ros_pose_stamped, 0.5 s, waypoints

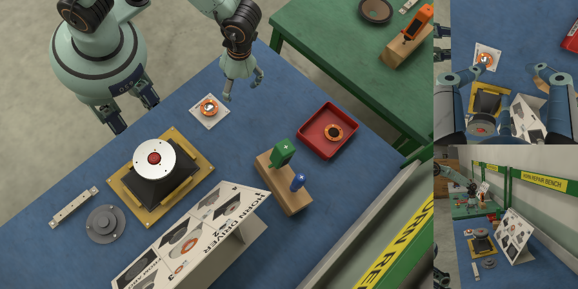R 425 149 1039, 2 1 -100, 98 -22 1, 77, tips 0 -47 147, 40 23 147, -41 23 147. Base. Camera 769 -290 1909, -27 29 -92, 71 70 1
pose: {position: {x: 0.4253, y: 0.1495, z: 1.0391}, orientation: {x: 0.780, y: 0.626, z: 0.009, w: 0.001}}
gripper: {position: 0.0775}
thumb: {thumb_x: 0.0000, thumb_y: -0.0469, thumb_z: 0.1468}
index: {index_x: 0.0402, index_y: 0.0235, index_z: 0.1466}
middle: {middle_x: -0.0406, middle_y: 0.0232, middle_z: 0.1466}
base: {forward: 0.0000, left: 0.0000, turn_left: 0.000}

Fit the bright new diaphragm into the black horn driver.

pose: {position: {x: 0.3663, y: 0.1105, z: 0.9725}, orientation: {x: 0.892, y: 0.452, z: 0.006, w: 0.001}}
gripper: {position: 0.0778}
thumb: {thumb_x: 0.0000, thumb_y: -0.0471, thumb_z: 0.1470}
index: {index_x: 0.0405, index_y: 0.0230, index_z: 0.1466}
middle: {middle_x: -0.0403, middle_y: 0.0230, middle_z: 0.1466}
